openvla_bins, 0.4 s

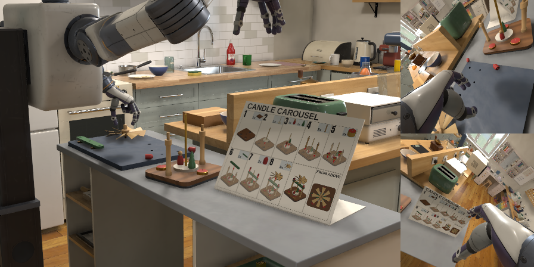R 137 -263 1372, 0 97 23, 80 -14 59, 96, tips 15 -12 123, 21 106 124, 4 106 125, -13 107 122, -28 104 102. L -290 -45 2071, 2 97 23, -100 2 -2, 50, tips 15 -14 125, 24 -79 125, 6 -79 125, -10 -40 66, -22 -39 60. Base. Camera 563, 0 -97 -23

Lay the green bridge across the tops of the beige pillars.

128 128 128 128 128 128 255 128 128 128 128 128 128 128 128 128 128 128 128 128 128 128 66 136 169 128 70 116 133 128 128 128 128 128 128 128 128 128 128 128 128 128 128 128 128 128 128
